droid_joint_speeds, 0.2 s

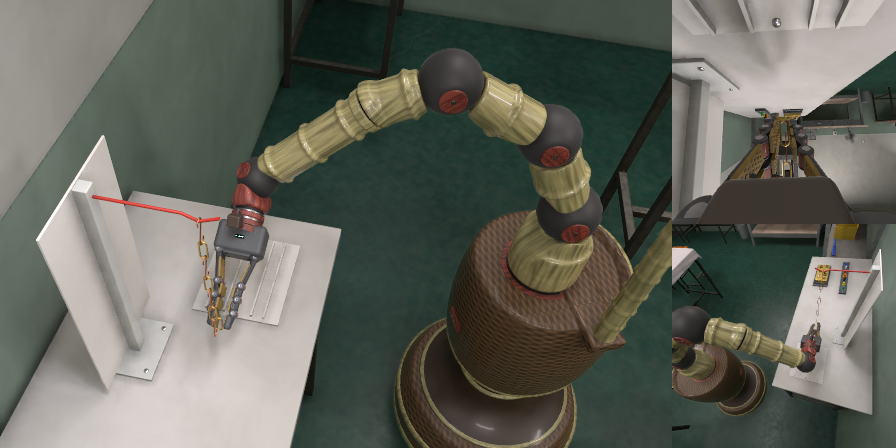R joints 12 28 24 82 78 66 51, 753 96 109, 36 84 -42, -92 39 -1, 14. Torso joints 25. Base. Camera 737 744 1138, -18 -62 -76, -98 20 6

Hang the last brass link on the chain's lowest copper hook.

[-0.03, 0.01, 0.00, -0.01, 0.02, -0.02, 0.00, 0.94, 0.000, 0.000, 0.000, 0.00]
